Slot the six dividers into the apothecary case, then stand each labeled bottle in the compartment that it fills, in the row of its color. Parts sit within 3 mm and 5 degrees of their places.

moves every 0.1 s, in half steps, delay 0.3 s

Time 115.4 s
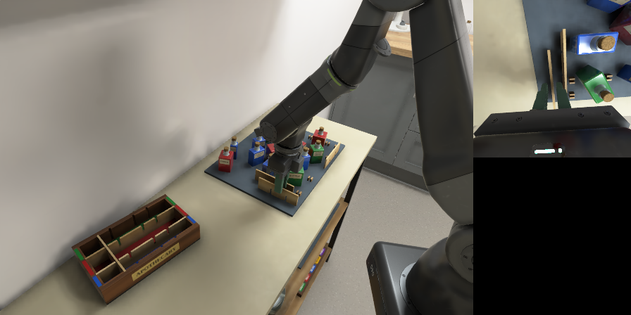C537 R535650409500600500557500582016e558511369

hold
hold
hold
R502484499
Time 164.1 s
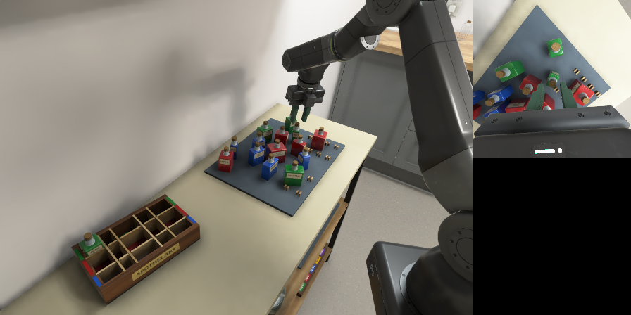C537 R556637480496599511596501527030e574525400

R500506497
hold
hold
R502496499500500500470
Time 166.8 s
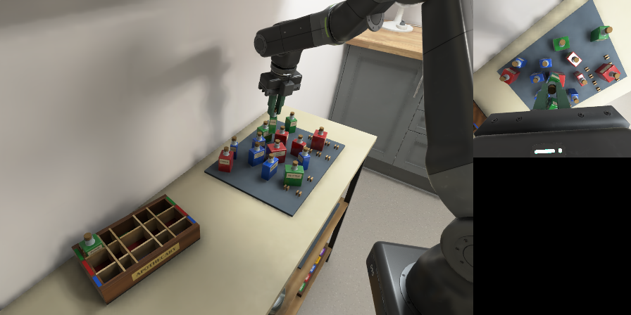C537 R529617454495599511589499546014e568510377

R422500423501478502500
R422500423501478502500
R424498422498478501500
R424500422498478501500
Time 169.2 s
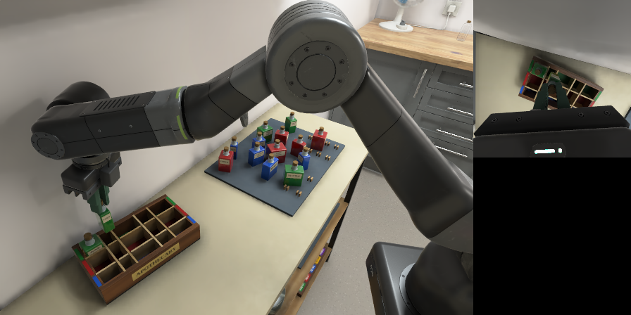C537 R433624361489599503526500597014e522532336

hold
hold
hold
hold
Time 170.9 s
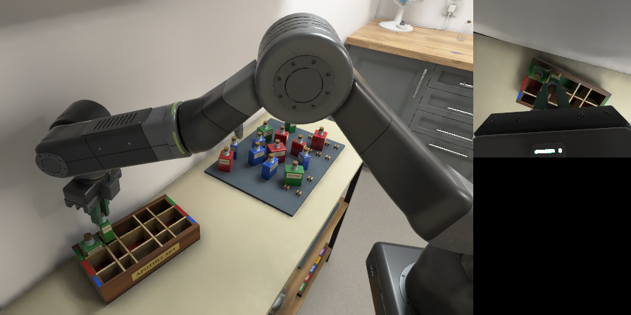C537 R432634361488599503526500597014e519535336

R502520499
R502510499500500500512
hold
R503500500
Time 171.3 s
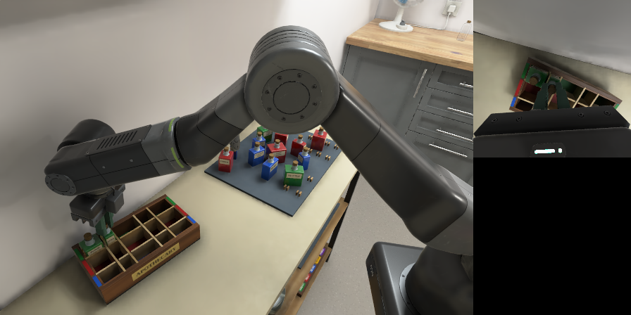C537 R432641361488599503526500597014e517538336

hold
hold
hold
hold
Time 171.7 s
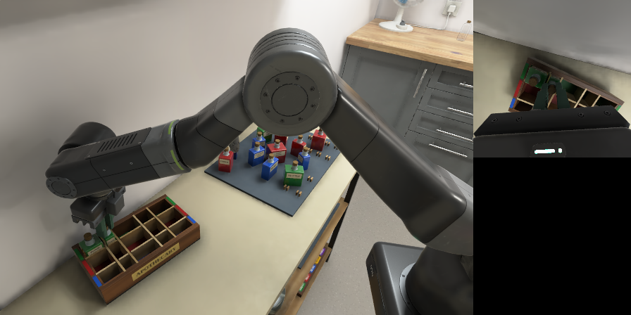C537 R432642361488599503526500597026e517539336

hold
R503482500
R507464502
R522452513500504500500
R544450525500508500500
R568454537500516500500
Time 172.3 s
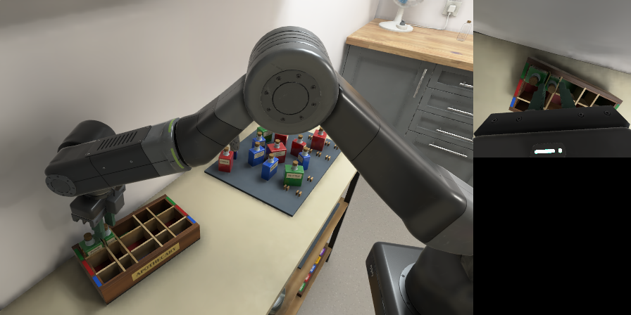C537 R433638361488599503526500597026e518537336

R585466546500522500504
R591478552500526500500
R594486552500530500500
R594490552500532500500
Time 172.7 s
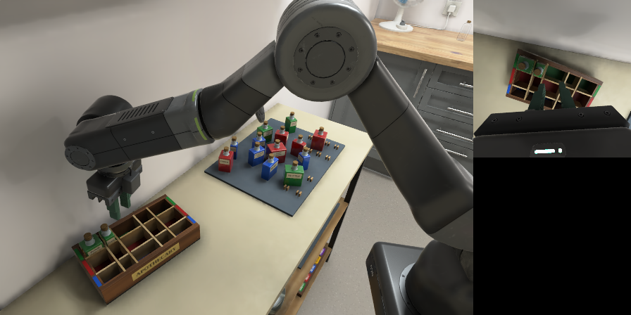C537 R443630367489599504535500594026e525528338

R594494552500534500500
R591496552500536497500
R590498550500536497500
R587498550500536500500
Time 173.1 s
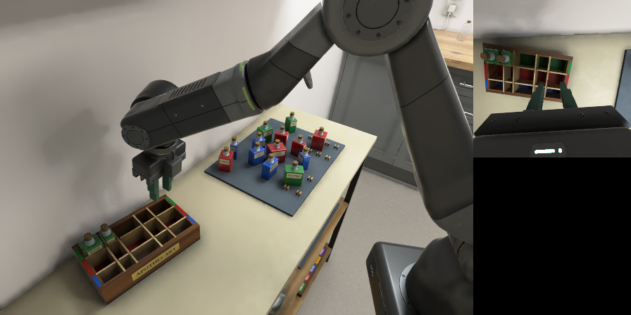C537 R463627379489599507555501584030e537517342

R586498548500536500500
R585498546502536499500
R585498546502536499500
R586498545500534500500
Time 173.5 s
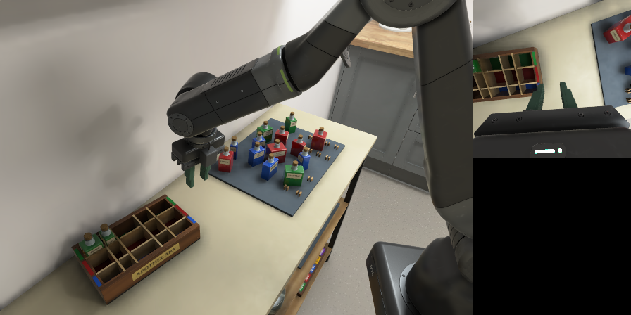C537 R483627390491599509576501566030e547510347

R588498547500534500500
R589498548500536500500
R592498549502536499500
R594498549502536499500
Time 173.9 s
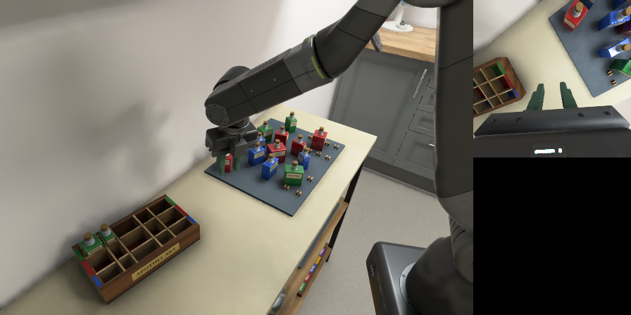C537 R501627400494599511590501543030e555506351

R594500549500534500500
R593504550500530500500
R592506549500528497500
R584510545500522497500
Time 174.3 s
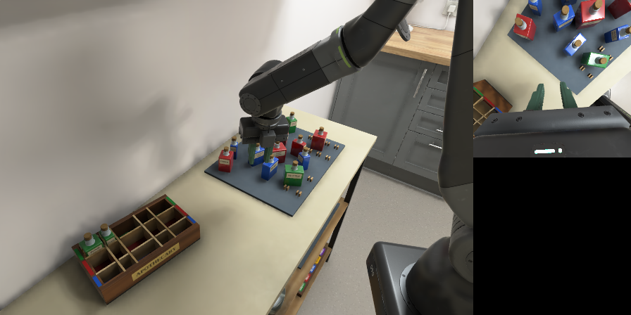C537 R521627411497599512598501517030e564503355

R572514539502518499500
R554520529502512499500
R539524518500508500500
R522522509
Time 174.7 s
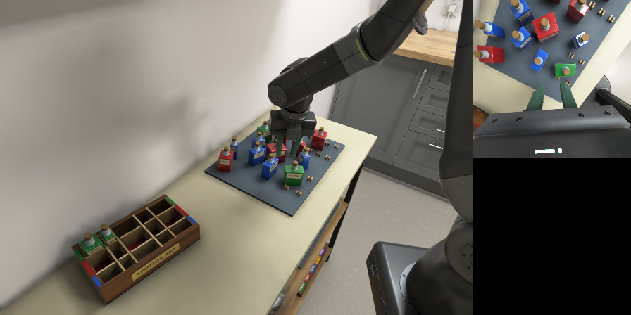C537 R540629422500599512600500499030e571502361

R508516501
R502508499
hold
hold
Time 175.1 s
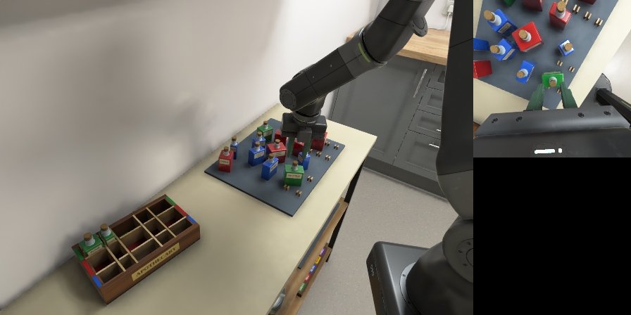C537 R547634426500599511600500493030e572504367

hold
hold
R500498497
R499498496
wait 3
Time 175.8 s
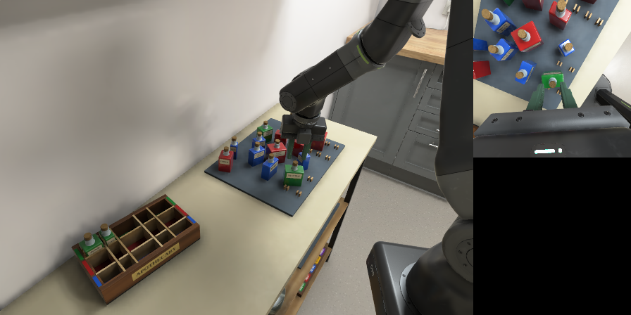C537 R547635426501599512600500493030e571504367

R502512499500502500500
R503524498
R503532498
R502532499
R502524499
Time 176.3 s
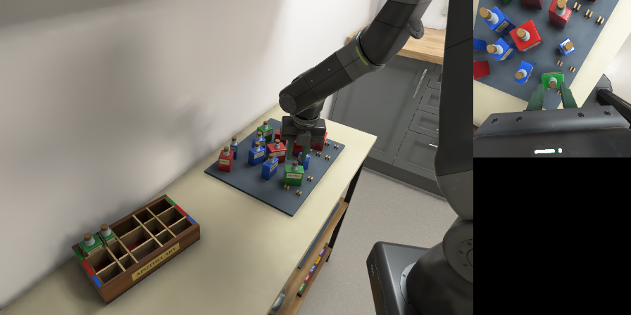C537 R547637426501599512600500492030e570505368

R500516497
R500506497
hold
hold
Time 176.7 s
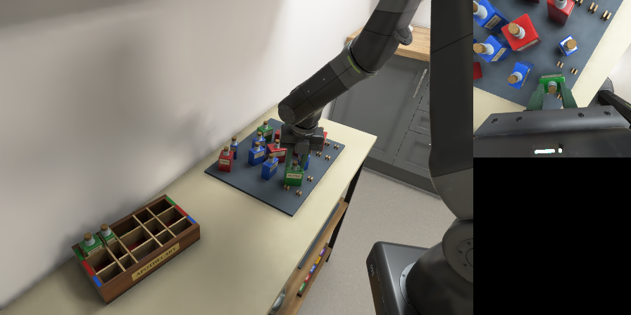C537 R547643426501599511600500492030e567508372

R502498499502500499470
hold
hold
hold
hold
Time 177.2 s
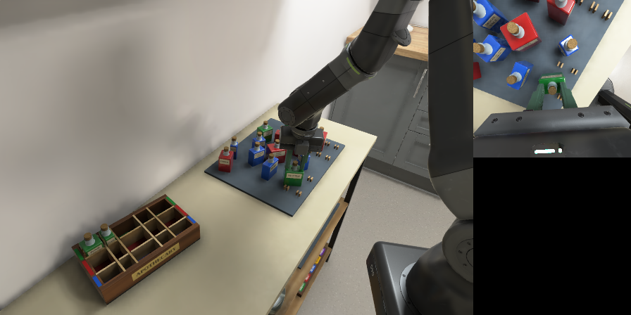C537 R547643426501599512600500493030e567508372

hold
hold
hold
hold
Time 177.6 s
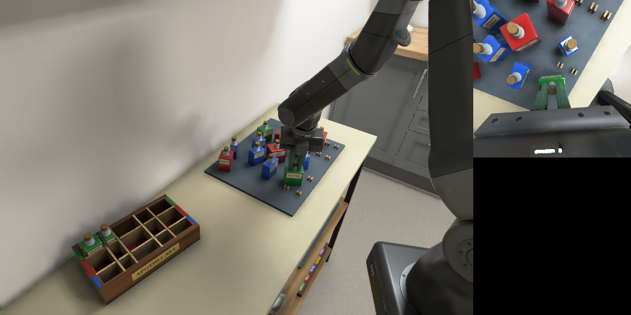C537 R547643426501599512600500493015e566508372

hold
R500482497
R499462496
R494436492
R484418489500498500500
R460416477500494500500
R436426465500490500500
R419446456500486500500
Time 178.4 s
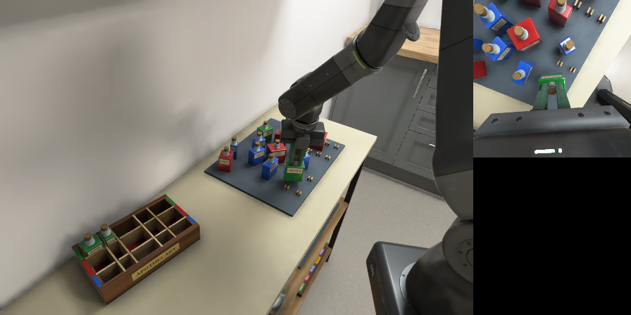C537 R546636425501599512600500493015e570505367

R411462452498482501500
R406476448498480501500
R403486448501478502500
R402494446501474502500
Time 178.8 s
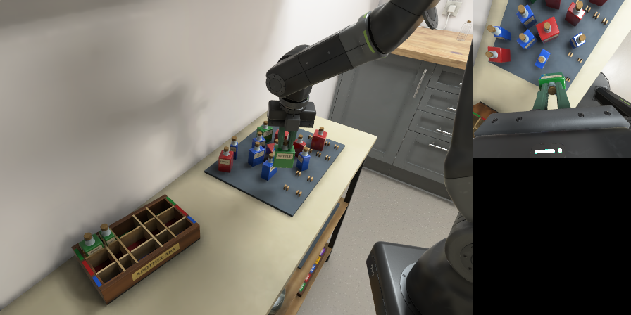C537 R531620417501599512600499501015e572500355

R402498446498474501500
R402500446498472501500
R403500448500472500500
R403500448501472502500
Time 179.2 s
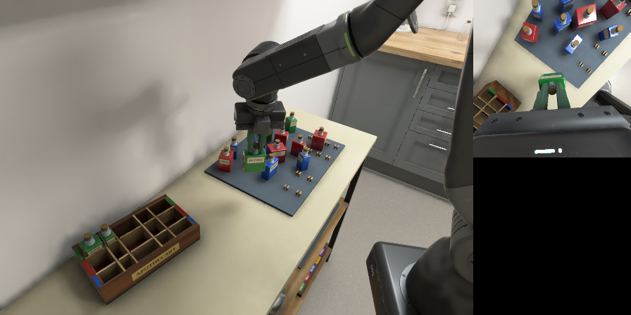C537 R513617408498599513599499517015e566501351

R403500448500472503500
R405500446498472501500
R405500446500472500500
R405502446500474500500
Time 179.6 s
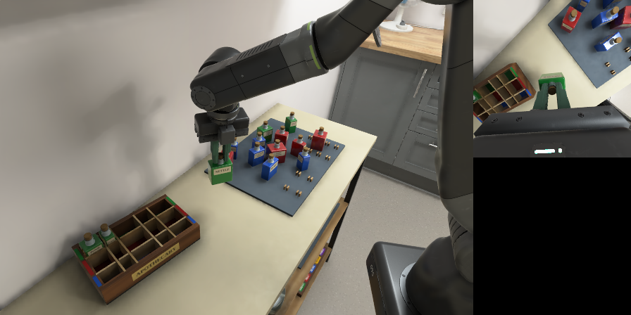C537 R491617396496599512593499537015e556505348

R405502446498476501500
R403504448500476503500
R407506450501478502500
R417510452500484500500
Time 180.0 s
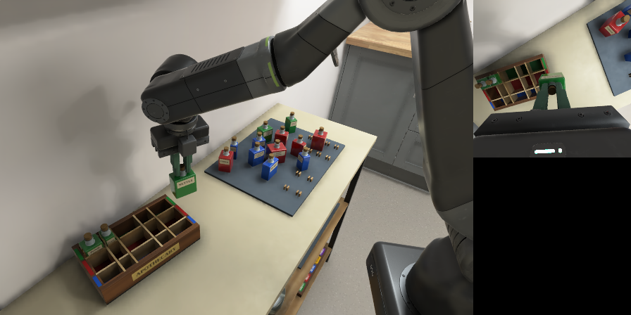C537 R470618385494599510584499555015e544512344

R426514458498488501500
R443520468500490503500
R462524479501494502500
R480522490
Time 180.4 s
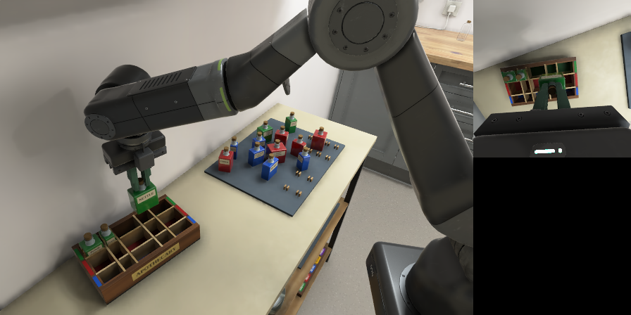C537 R447620372493599509573499568015e529524339

R495518496
hold
hold
R503498500
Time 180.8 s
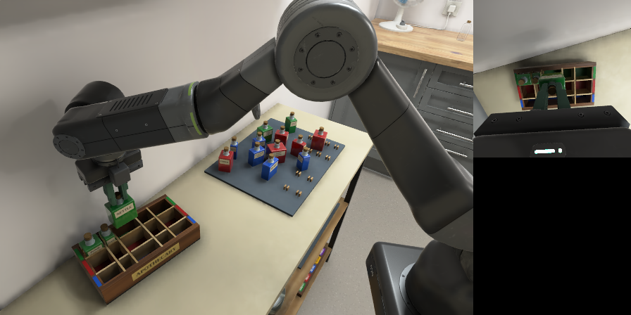C537 R440625368492599509571499571015e525528338

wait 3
R503498500
R504498502
hold
hold
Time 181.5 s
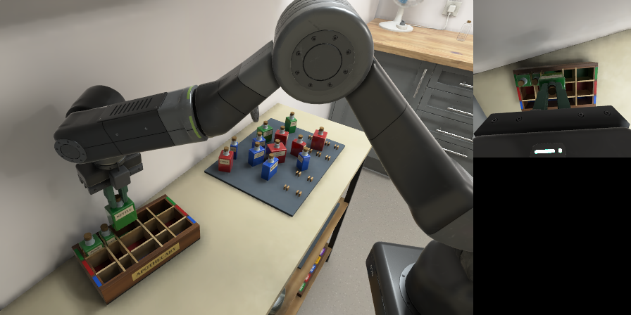C537 R440626369492599509571500571015e524529338

hold
R502512499
R502530499500502500500
R502542499
R503544500
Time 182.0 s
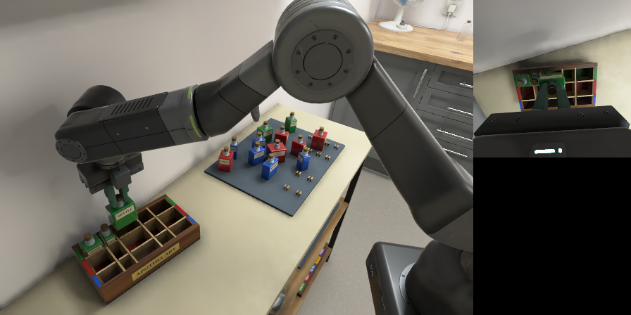C537 R440627369491599509571500571015e524529338

R503542500
R503536500
R502524499
R502516499500502500511
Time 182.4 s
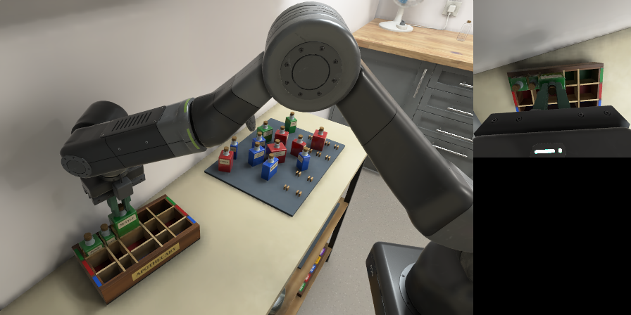C537 R440636369492599509571500570015e521533338

hold
hold
hold
hold
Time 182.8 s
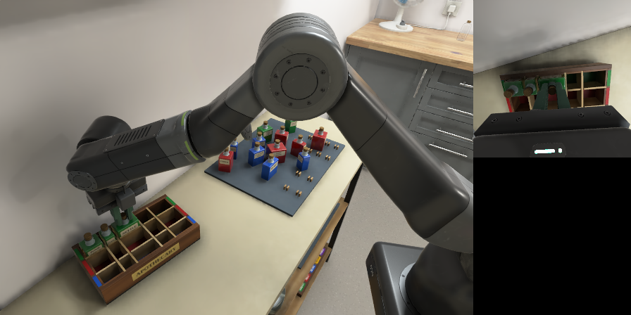C537 R440642369492599509572499569015e519535338

hold
R503482500
R505466504
R520452520
R536450538
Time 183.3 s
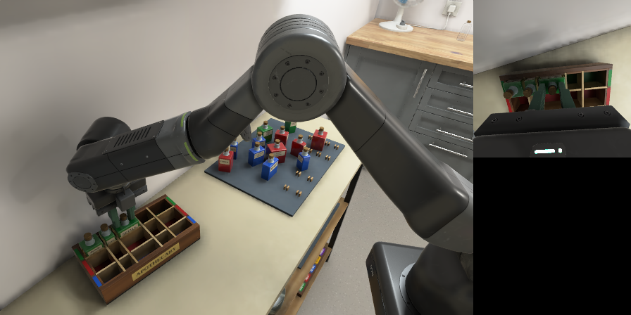C537 R440641369492599509572499569026e519535338

R553454558498504501500
R565466574500506500504
R570478580500506500500
R573486580500506500500
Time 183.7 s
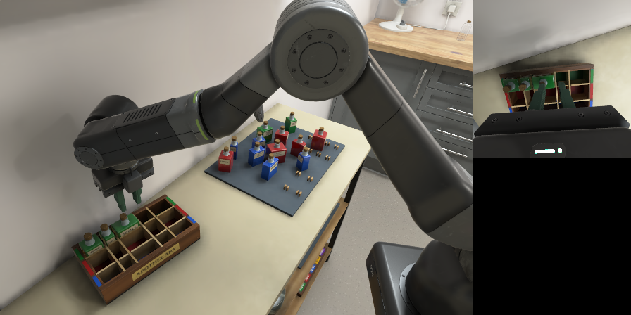C537 R445632375492599509572500569026e524529340

R573492580500506500500
R573494580502506499500
R573498580502508499500
R572498579499508498500
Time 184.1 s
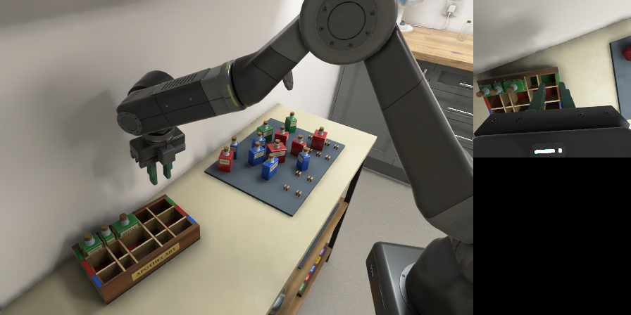C537 R462627394492599509576501565030e535520350

R573498578499508498500
R574498579499508498500
R574498579499508498500
R573498578498510497500
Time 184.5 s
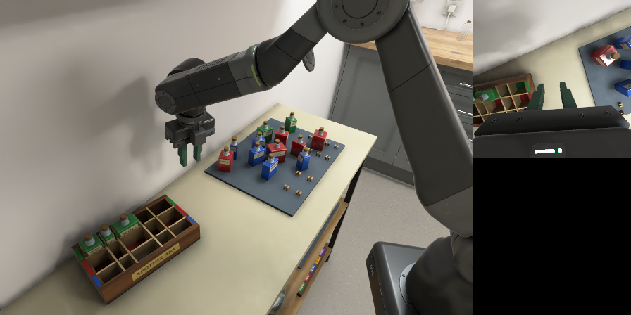C537 R475627410493599509579500562030e540518357

R573498578498510497500
R573498578499510498500
R573498578499508498500
R573498578498508497500
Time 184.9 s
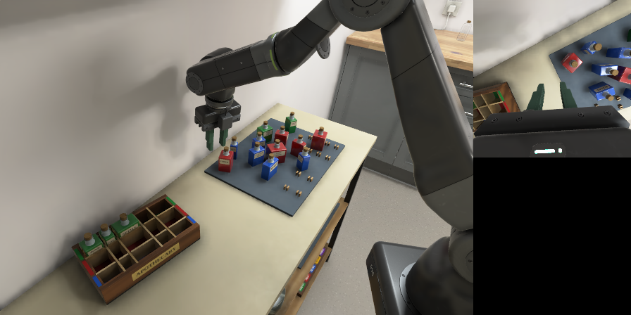C537 R493627430495600507583500555030e548517369

R573498578498510497500
R573498578496510498500
R573498578496508498500
R573498578498508497500
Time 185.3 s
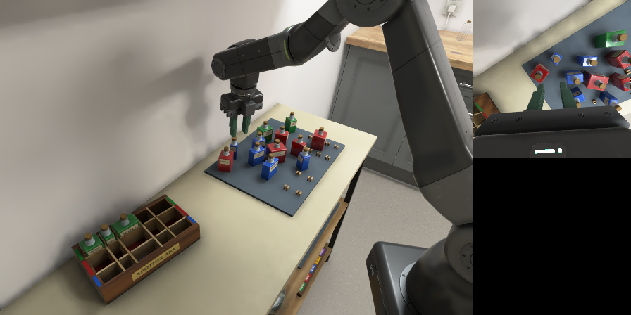C537 R507627445497600505586500550030e553518376

R573498578499508498500
R573498578499508498500
R573498578499508498500
R573502578499506498500
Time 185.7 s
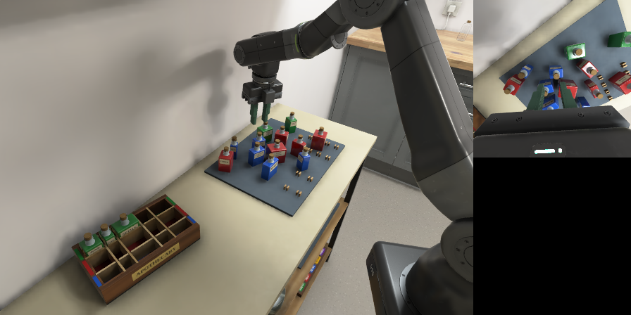C537 R525627465498600503590500544030e560523390

R572504579499506498500
R569506576499506498500
R563510568500506500500
R556514558500504500500
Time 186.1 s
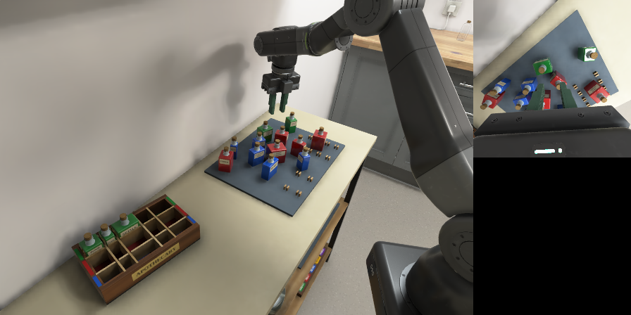C537 R539628480499600501592500540030e565528399

R544520545500502500500
R531524532
R516520515
R506516505
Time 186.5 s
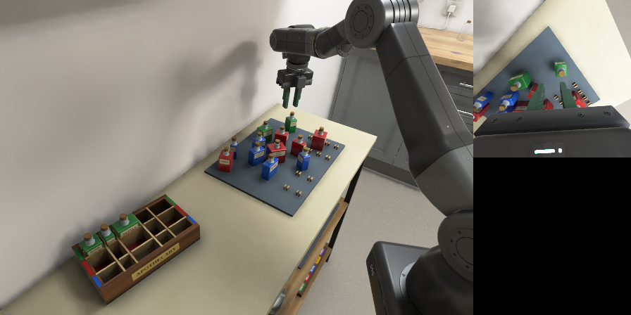C537 R551631495500600500593500537030e570537409

hold
R502502499
hold
hold
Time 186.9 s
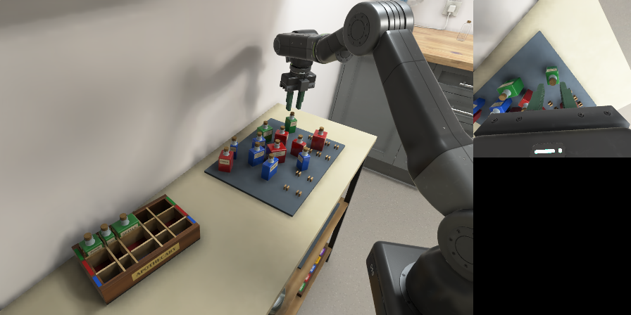C537 R554635498500600500593500536030e572542413

hold
hold
R499498496
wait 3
R502508499500496500500
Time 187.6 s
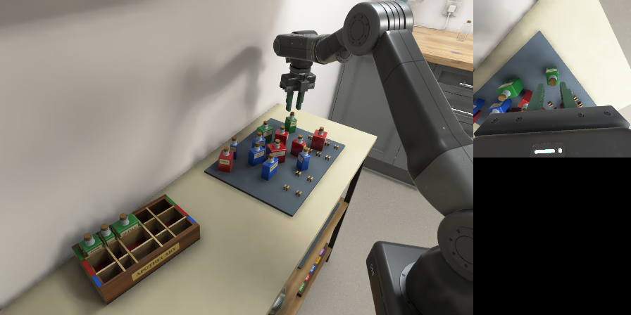C537 R554635498500600500593500536030e572542413

R503520500500492500500
R503530500500492500500
R503530500
R502522499
R500514497
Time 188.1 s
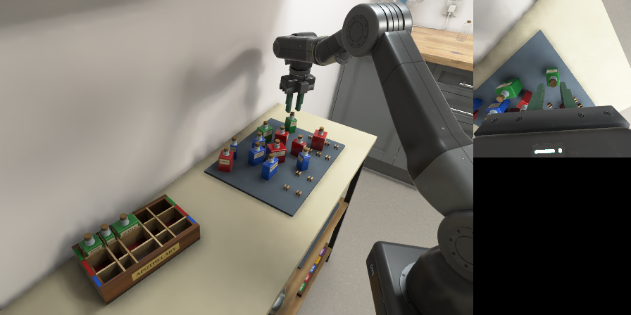C537 R554638498500600500592500539030e571544414

R500506497
hold
R502498499500500500470
hold
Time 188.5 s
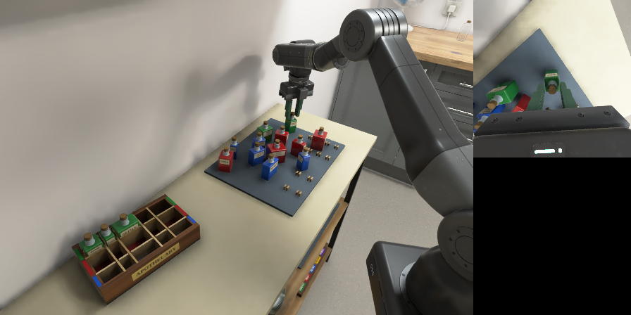C537 R554643498500600500591500541030e571546415

hold
hold
hold
hold
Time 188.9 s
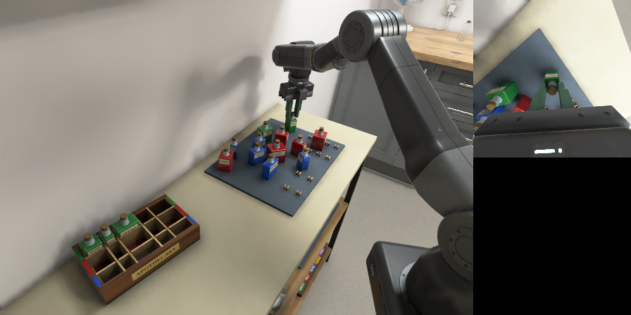C537 R554643499500600500591500541015e571546416

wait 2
R500482497
R500462497
R497438492
R491422484
R475418466
R459424448500498500500
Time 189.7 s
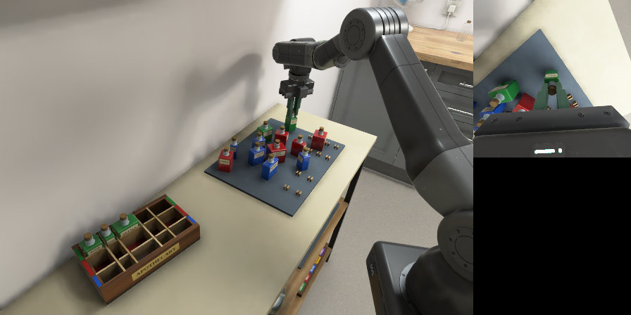C537 R554638498500600500591500541014e571543414

R444442435500496500500
R438458427500494500500
R434474422500494500500
R432482419500494500500
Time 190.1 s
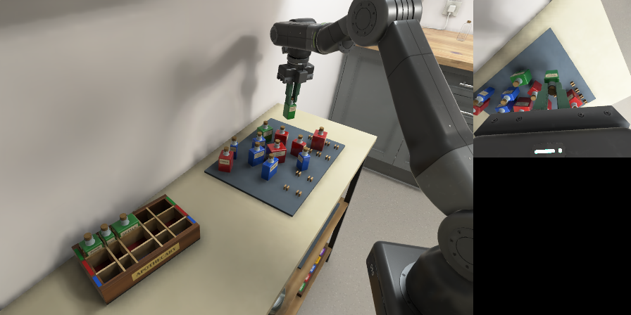C537 R549624492500600500591500541014e570534407

R432490419500494500500
R432494419500492500500
R433498418498492501500
R433500418498492501500
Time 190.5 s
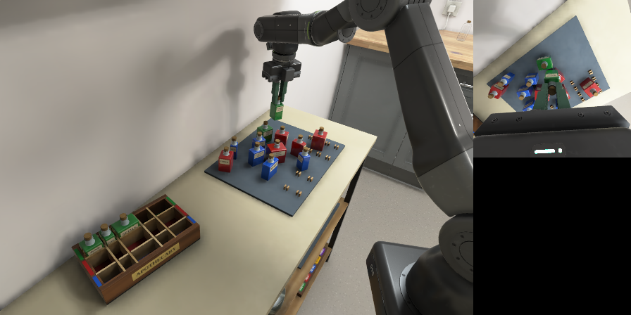C537 R534618476500600501589500545014e565524395

R432500419500492500500
R430498417500492500500
R430498417498492501500
R432498419498490501500
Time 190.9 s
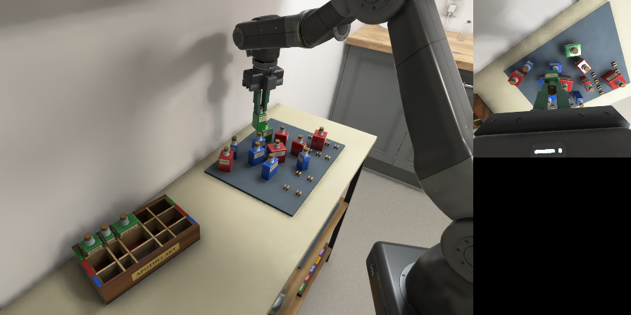C537 R519617458500600500586500550014e559519384

R432500419500490500500
R433500418500492500500
R433498418500492500500
R432498419498492501500
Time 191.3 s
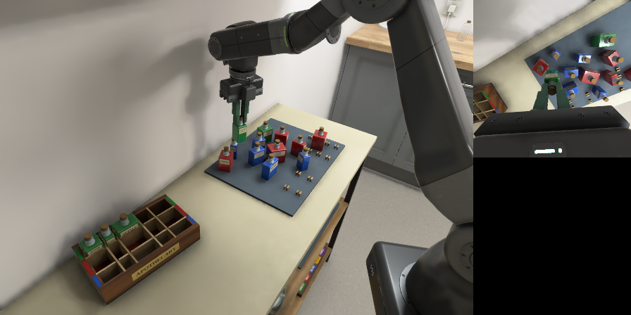C537 R504618441500600500583500556014e554517375

R432500419498492501500
R432500419500492500500
R432500419501492502500
R432500419501492502500
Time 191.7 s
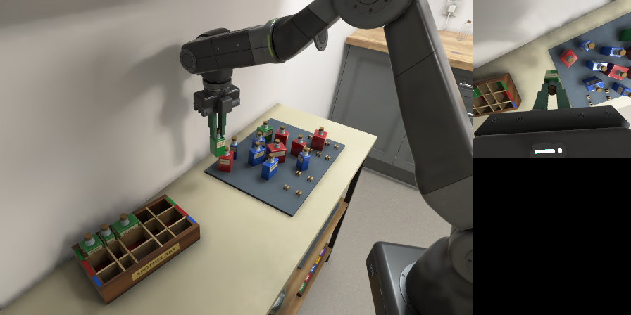C537 R487618421500600500579500562014e546517364

R433500418498492501500
R432500419498492501500
R433504420500494500500
R434508422500494500500
